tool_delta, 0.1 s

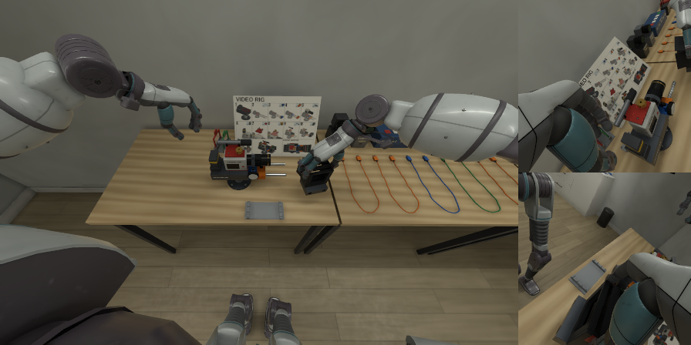R 228 528 394, 1 100 1, -97 1 -23, 90, tips 22 6 154, 33 116 155, 9 116 155. L -233 370 436, 0 100 2, -62 1 -79, 32, tips 21 -32 153, 34 -84 155, 9 -84 154. Base. Head 8 54. Camera 718, 0 81 59, 100 0 0

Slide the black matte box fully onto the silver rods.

R486505489500499534485t502535497i499484501m500482499 L500500501500500500501t500500500i500500500m500500500 B500500500
